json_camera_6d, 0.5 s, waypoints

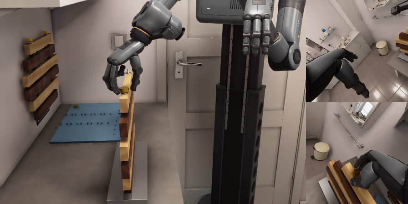R -80 -41 955, 1 94 33, -89 16 -42, 34, tips 17 22 123, 26 73 124, 6 72 124, -13 40 66. L 265 -153 919, 2 94 33, 23 -32 92, 96, tips 17 13 122, 29 -106 123, 6 -107 125, -18 -107 121. Camera 627, -2 -94 -33
{"right": {"position": [-0.080, -0.041, 0.955], "rotation": [0.453, 0.292, -0.842, -0.891, 0.163, -0.423], "gripper": 0.034, "thumb": [0.017, 0.022, 0.123], "index": [0.026, 0.073, 0.124], "middle": [0.006, 0.072, 0.124], "ring": [-0.013, 0.040, 0.066]}, "left": {"position": [0.265, -0.153, 0.919], "rotation": [-0.973, -0.059, 0.224, 0.231, -0.325, 0.917], "gripper": 0.096, "thumb": [0.017, 0.013, 0.122], "index": [0.029, -0.106, 0.123], "middle": [0.006, -0.107, 0.125], "ring": [-0.018, -0.107, 0.121]}}

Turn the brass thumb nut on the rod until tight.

{"right": {"position": [-0.081, -0.041, 0.953], "rotation": [0.448, 0.292, -0.845, -0.894, 0.161, -0.418], "gripper": 0.021, "thumb": [0.017, 0.028, 0.123], "index": [0.026, 0.066, 0.124], "middle": [0.006, 0.064, 0.124], "ring": [-0.013, 0.040, 0.066]}, "left": {"position": [0.266, -0.153, 0.919], "rotation": [-0.973, -0.059, 0.224, 0.230, -0.325, 0.917], "gripper": 0.096, "thumb": [0.017, 0.013, 0.122], "index": [0.029, -0.106, 0.123], "middle": [0.006, -0.107, 0.125], "ring": [-0.018, -0.107, 0.121]}}
